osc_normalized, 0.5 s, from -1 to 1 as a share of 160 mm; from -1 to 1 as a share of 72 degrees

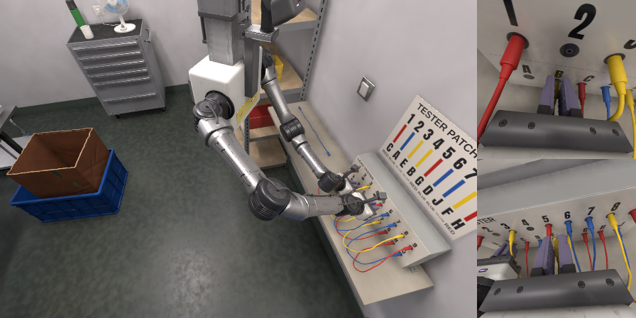R 711 -136 176, 67 57 -47, 64 -76 0, 11. L 650 21 68, 68 56 -48, 64 -77 1, 11. Base. Camera 455 -748 1004, -31 55 -77, 88 46 -3

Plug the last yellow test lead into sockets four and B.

[0.000, 0.000, 0.000, 0.000, 0.000, 0.000, 1.00, -0.032, -0.031, -0.007, 0.008, -0.005, 0.005, 0.45, 0.000, 0.000, 0.000]
